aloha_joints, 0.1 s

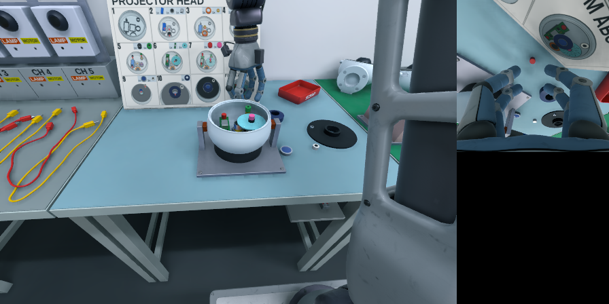R joints -12 20 90 -3 75 61, 824 95 814, -8 -7 -99, 66 -75 0, 38, tips 18 -27 147, 18 27 146, -18 27 147, -18 -27 147. Torso joints 95. Base. Head -4 43. Camera 317 184 1071, 73 -5 -68, -7 -100 0
[-0.204, 0.354, 1.577, -0.051, 1.303, 1.072, 0.30, 0.018, -0.027, 0.147, 0.018, 0.027, 0.146, -0.018, 0.027, 0.147, -0.018, -0.027, 0.147, 0.095, 0.000, 0.000, 0.000, -0.068, 0.752]

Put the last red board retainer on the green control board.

[-0.204, 0.356, 1.578, -0.051, 1.300, 1.071, 0.29, 0.018, -0.025, 0.147, 0.018, 0.026, 0.146, -0.018, 0.025, 0.147, -0.018, -0.027, 0.146, 0.095, 0.000, 0.000, 0.000, -0.070, 0.752]
